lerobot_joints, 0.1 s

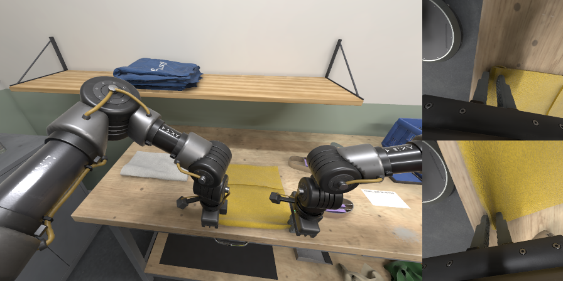R joints 104 31 -119 124 -66 -11 -89, 462 -224 170, 16 -1 -99, 99 -3 16, 13. L joints 105 1 -117 110 -62 -3 105, 459 36 171, 15 -1 -99, 99 -3 15, 16. Torso joints 745. Base. Head 6 34. Camera 136 8 712, 82 8 -57, 10 -100 0
{"right_j1.pos": 104.0, "right_j2.pos": 31.1, "right_j3.pos": -119.2, "right_j4.pos": 123.8, "right_j5.pos": -65.6, "right_j6.pos": -10.7, "right_j7.pos": -89.2, "right_grip.pos": 12, "left_j1.pos": 104.9, "left_j2.pos": 1.2, "left_j3.pos": -117.3, "left_j4.pos": 110.0, "left_j5.pos": -62.0, "left_j6.pos": -3.1, "left_j7.pos": 105.0, "left_grip.pos": 14, "t1.pos": 744.9, "forward.pos": 0.0, "left.pos": 0.0, "turn_left.pos": 0.0, "pan.pos": 5.6, "tilt.pos": 34.5}

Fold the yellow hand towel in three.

{"right_j1.pos": 103.7, "right_j2.pos": 31.5, "right_j3.pos": -119.2, "right_j4.pos": 122.9, "right_j5.pos": -65.2, "right_j6.pos": -10.6, "right_j7.pos": -90.3, "right_grip.pos": 8, "left_j1.pos": 104.5, "left_j2.pos": 1.1, "left_j3.pos": -117.6, "left_j4.pos": 109.1, "left_j5.pos": -61.8, "left_j6.pos": -3.2, "left_j7.pos": 104.2, "left_grip.pos": 9, "t1.pos": 744.3, "forward.pos": 0.0, "left.pos": 0.0, "turn_left.pos": 0.0, "pan.pos": 5.6, "tilt.pos": 34.5}
